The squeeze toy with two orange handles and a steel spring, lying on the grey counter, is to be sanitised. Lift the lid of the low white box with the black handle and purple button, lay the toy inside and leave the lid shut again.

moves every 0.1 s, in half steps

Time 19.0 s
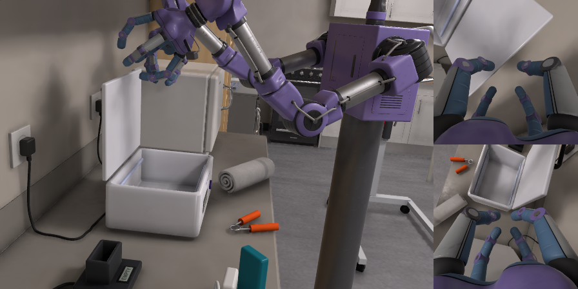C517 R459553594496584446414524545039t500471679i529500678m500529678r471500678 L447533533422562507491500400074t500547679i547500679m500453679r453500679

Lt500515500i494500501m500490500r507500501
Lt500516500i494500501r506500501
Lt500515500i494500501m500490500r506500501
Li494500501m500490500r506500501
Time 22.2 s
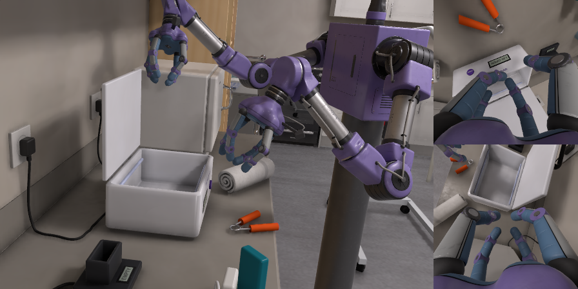C517 R459552594496584446414524545039t500471679i529500678m500529678r471500678 L519593521451585479543502410110t500565679i510500679m500436679r490500679

L573572485504484491500
L571570485504486491500
L565564487502488491500
L551550489502490493500
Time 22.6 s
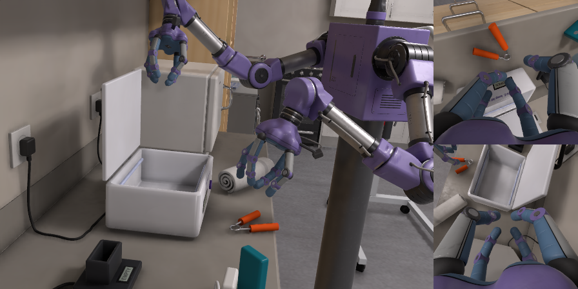C517 R459552594496584446414524545039t500471679i529500678m500529678r471500678 L533607518458587475553500415110t500565679i510500679m500436679r490500679

L536534494501494496500
L518516497
L506506498501500498500
hold
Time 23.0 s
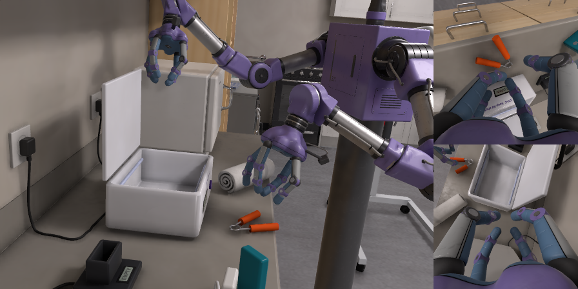C517 R459553594496584446414524545039t500471679i529500678m500529678r471500678 L537611517460588475554500416110t500565679i510500679m500436679r490500679

L498500501
hold
hold
L498520499
